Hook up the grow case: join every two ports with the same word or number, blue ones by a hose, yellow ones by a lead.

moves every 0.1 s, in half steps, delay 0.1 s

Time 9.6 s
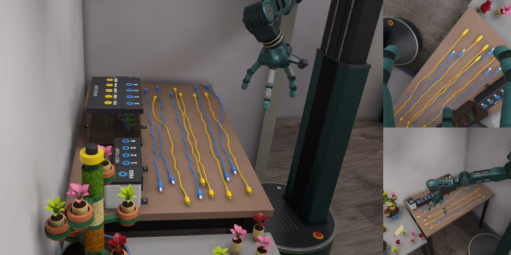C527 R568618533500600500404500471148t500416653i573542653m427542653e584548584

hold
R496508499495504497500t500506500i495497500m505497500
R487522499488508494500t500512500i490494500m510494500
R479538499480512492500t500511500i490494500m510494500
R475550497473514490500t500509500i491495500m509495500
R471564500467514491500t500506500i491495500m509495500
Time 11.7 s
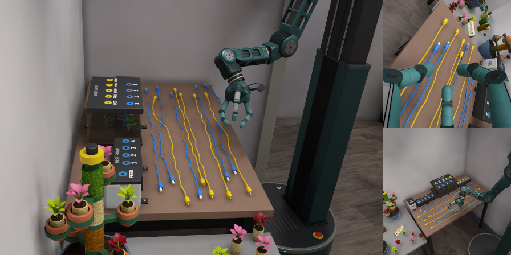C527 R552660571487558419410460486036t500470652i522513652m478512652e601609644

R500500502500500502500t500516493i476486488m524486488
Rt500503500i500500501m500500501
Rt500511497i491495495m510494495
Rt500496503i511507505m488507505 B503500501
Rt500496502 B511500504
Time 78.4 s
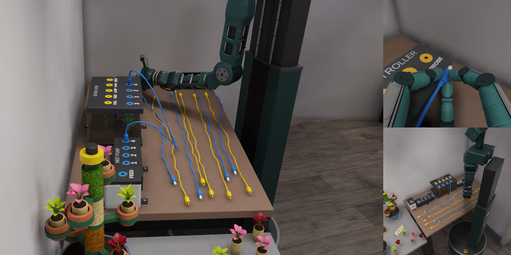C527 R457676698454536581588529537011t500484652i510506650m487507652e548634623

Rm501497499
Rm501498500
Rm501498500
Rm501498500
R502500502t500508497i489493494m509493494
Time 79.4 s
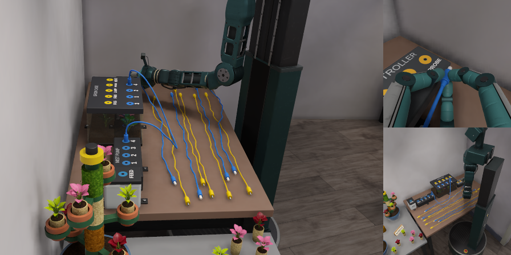C527 R458673698453537580588528538008t500487651i509505650m489506651e550634621

R505462487495490497500i479487484
R504462481493486495500
R500456473488480494500
R498448464484474491500
R493440452481472488500
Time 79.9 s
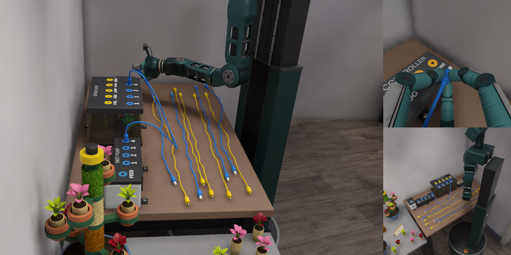C527 R458662692445543571583528548008t500486651i509505650m489506651e555633617

R491438443478472486500t501519489i477486482m524486483
R489436433476472485500t501521488i474484479m527485480
R485436423474472485500t501524485i472483475m529483476
R483438416474474485500t501525484i471482473m531482474
R482440410476476483500t501525484i471482473
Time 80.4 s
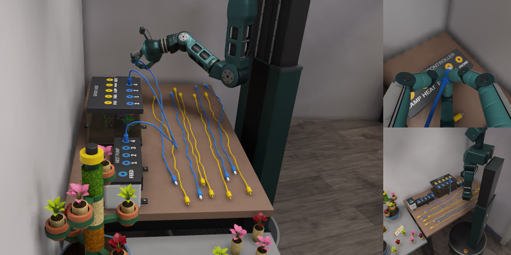C527 R456646675437563546573529562007t500487651i509505650m489506651e554633617

R483442405475478481500t501524485i471482474m531483475
R484446403475478481500
R486452401477480481500
R487458398477480479500
R490464394477482479500t501524484i471482473
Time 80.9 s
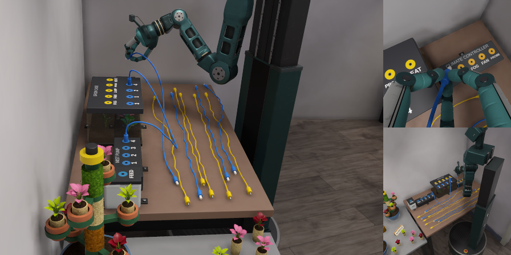C527 R453634652442578522567530568007t500487651i509505650m489506651e544633624

R492468393478482476500t501522487i473483477m528484479
R496474390478482474500t501524485i471482473m531483475
R498480392480482474500t501524485i471482473m531483475
R502490391479482472500t501524485i471482473m531483475
R507496392481482469500t501524485i471482473m531483475
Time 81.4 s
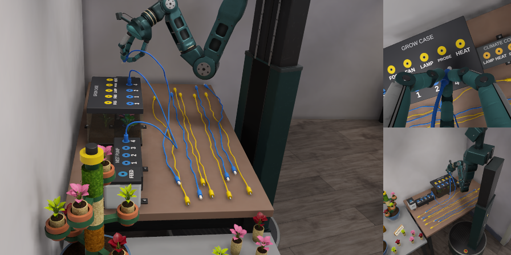C527 R452626621461592497562528573007t500487651i509505650m489506651e527631627

R510504397483482469500
R511510403485482469500
R513520411485480469500t500525484i471483475m531482474
R515526419487480468500
R515534431489480470500
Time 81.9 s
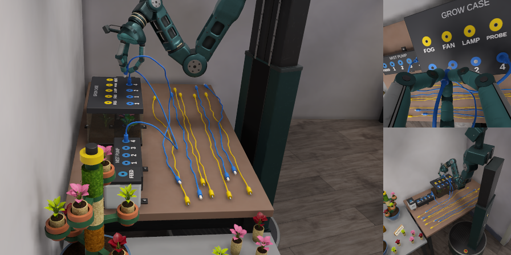C527 R457630595491598480556522580007t500487651i509505650m489506651e516627621

R514540442489480470500
R512544454492482473500t500523486i473485478m529483477
R509544467493488479500t500524485i472484477m530483476
R506540480497492486500t500523486i473485478m529483477
R504532491499494494500t500518490i479488485m523487484
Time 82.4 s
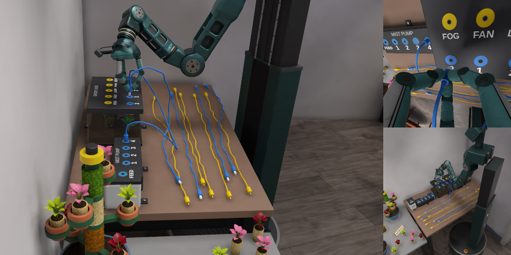C527 R460640582517595474548515586007t500487651i509505650m489506651e513625618

R502520498500498498500
hold
hold
R500500500
hold
Ri478487484m524486483
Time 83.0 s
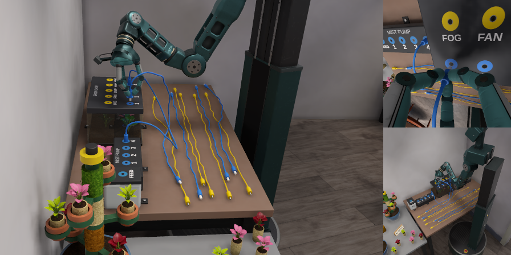C527 R461644581520595474547514587008t500487651i509505650m489506651e514626618

R498502500t500520488i476486482m526485481
R496508499t500521488
R496510499
R502510500
R504508499
R506508499
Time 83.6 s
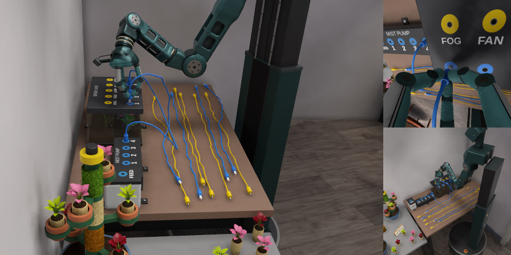C527 R460646581520595474547514587007t500487651i509505650m489506651e515626618

R504510499
R502514500502500502500
R500520500505500503500t500523486i473485478m529483477
R502524498505500503500t500526483i470483474m532482473
R503524497505500503500t500529481i468481470m535480469
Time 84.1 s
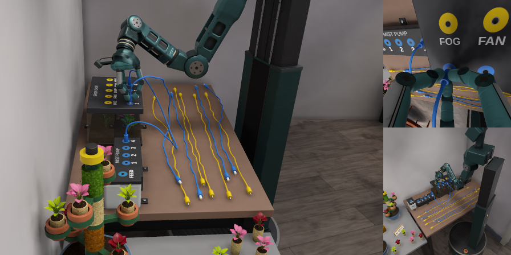C527 R461648581518595475547514587007t500487651i509505650m489506651e516627617

R503528497t500529480m535480468
R503530497m535480469
hold
R502514498
R500500498
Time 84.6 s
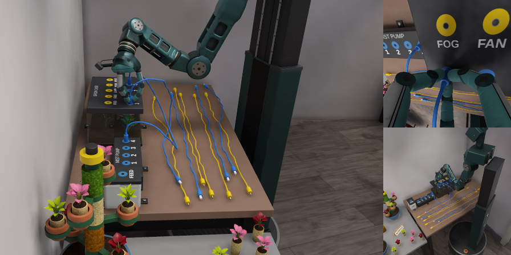C527 R461650581516596477547514587007t500487650i508505650m489506650e518627617

R500496498
Rt500528482m534480470
Rt500527483i469482473m533481472
Rt500528481i468481470m535480469
hold
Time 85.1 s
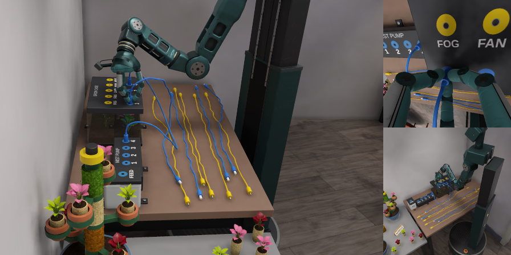C527 R461650581517596477547512587007t500487651i509505650m489506651e517627617

Rt500524485i472484476m530483475
Rt500509494i488493491m514492490
Rt500495501i506503501m496502500
Rt500491502i511506503m492505502
Rt500490502i512507503m491505502
Rt500494501i508505502m493504502
Rt500499500i502501500m497502500
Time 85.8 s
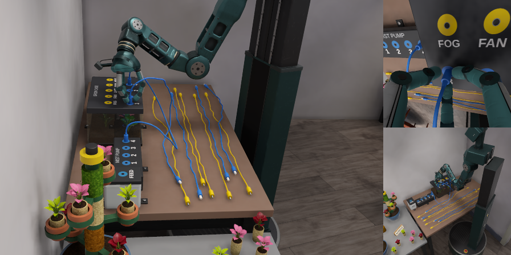C527 R461649581517596477547513587024t500479652i517510652m483510652e517627617

Rt500499500i502501500m498501500
R498490502t500494500i507504500m493504500
R497474505t500488500i511506500m487508500
R491452514t500486500i513507500m484509500
R485432526t500490500m490506500
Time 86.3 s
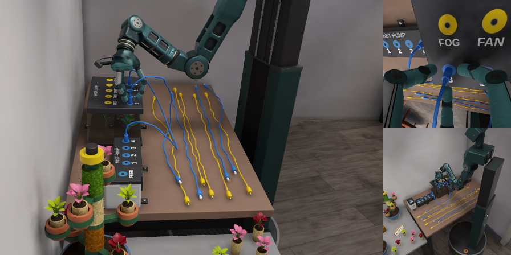C527 R461647581517596477547513587042t500471653i525514652m474515652e516627617

R479416535496502501500m494503500
R475404543492506500500m498501500
R491420516490502502500m501499500
R519450473490490508500
R543476435491480514500m502499500
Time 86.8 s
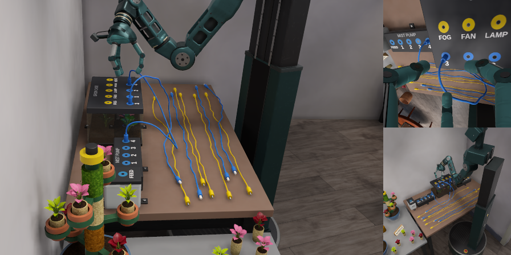C527 R456626588515595472549517586063t500461653i534520652m464521652e504620620

R554486414489476517500t500501500i499499500
R561494406486476520500t500507500i494497500m505497500
R561502408486478518500t500512500i490494500m510494500
R562508412486478518500t500512500i490494500m510494500
R560514413483480516500i490494500m510494500
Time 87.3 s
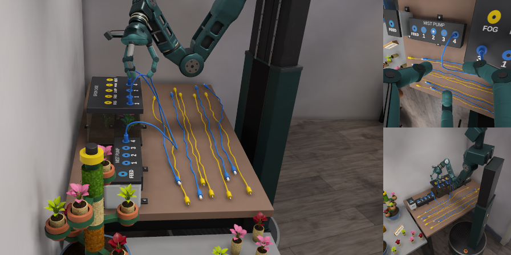C527 R470623568507593465528532591051t500468653i529517652m470518652e513625613

R562522412483480516500t500505500i496497500m504497500
R561530415483482516500t500504500i496498500m505497500
R560542421479482517500t500505498i494496497m506496497
R560554427477482515500t500501500i499500500m501500500
R555568436476482513500m500500501
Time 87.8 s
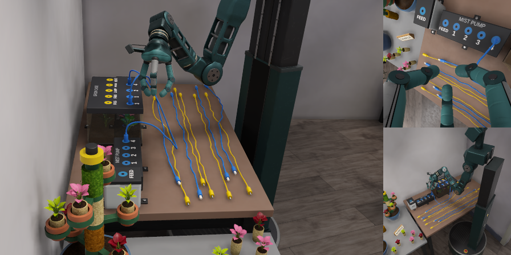C527 R484628547501589454508546588030t500477652i520512652m479512652e530631611

R549580446474482512500i502501501
R540592460471484509500
R533602472470486505500m501500500
R523608485471486500500
R517610494472484496500
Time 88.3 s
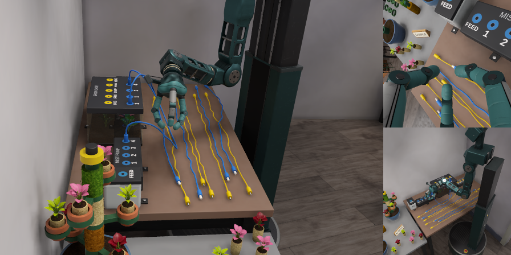C527 R498650532501574433488566574029t500477653i520511652m480511653e548634620

R509602502472486492500
R503592505473488490500
R501576504479490488500
R500560502488492490500
R502544500494496493500
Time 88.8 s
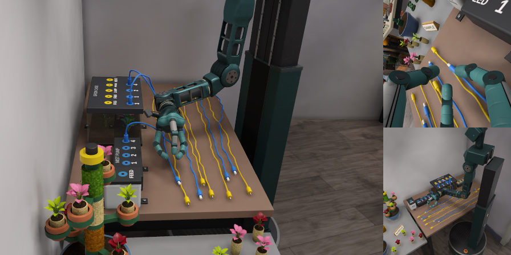C527 R501674531515556419487583555028t500477653i520511652m481511653e544633618

R502530498497498497500
R502516498
hold
hold
R507506486500502500500
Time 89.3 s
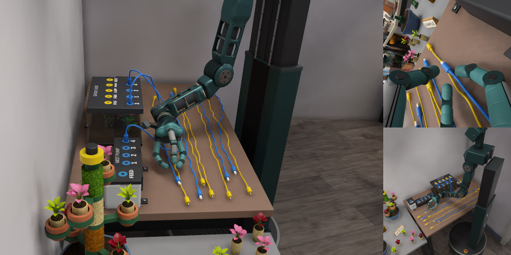C527 R501681531518553417488585551028t500477653i520511652m481511653e539633615

R515512474500504500500
R517512467500506500500
R517512467500506500500
R514516472
R509520477500502500500
